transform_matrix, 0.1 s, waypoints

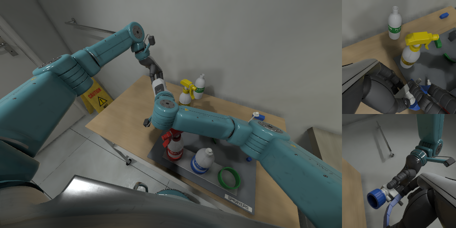R 512 119 1055, 67 -10 -74, 66 52 53, 48, tips 15 3 124, 15 87 125, 6 45 63. L 541 164 1051, -69 -25 -67, -72 33 62, 13, tips 15 -31 124, 22 -60 125, 4 -60 125. Base. Camera 129 15 1397, 61 12 -78, 20 -98 0
right matrix: -0.331 0.664 0.670 0.512 0.846 0.523 -0.100 0.119 -0.417 0.534 -0.735 1.055; gripper: 0.048; thumb: 0.015 0.003 0.124; index: 0.015 0.087 0.125; middle: 0.006 0.045 0.063
left matrix: -0.067 -0.716 -0.695 0.541 -0.912 0.327 -0.249 0.164 0.406 0.617 -0.675 1.051; gripper: 0.013; thumb: 0.015 -0.031 0.124; index: 0.022 -0.060 0.125; middle: 0.004 -0.060 0.125
base: 0.000 0.000 0.000

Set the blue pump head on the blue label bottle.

right matrix: -0.330 0.664 0.671 0.512 0.841 0.530 -0.111 0.116 -0.429 0.528 -0.733 1.056; gripper: 0.033; thumb: 0.016 0.016 0.124; index: 0.016 0.074 0.124; middle: 0.007 0.045 0.063
left matrix: -0.071 -0.720 -0.690 0.541 -0.913 0.326 -0.246 0.163 0.403 0.612 -0.681 1.052; gripper: 0.000; thumb: 0.016 -0.043 0.121; index: 0.020 -0.053 0.123; middle: 0.004 -0.056 0.124
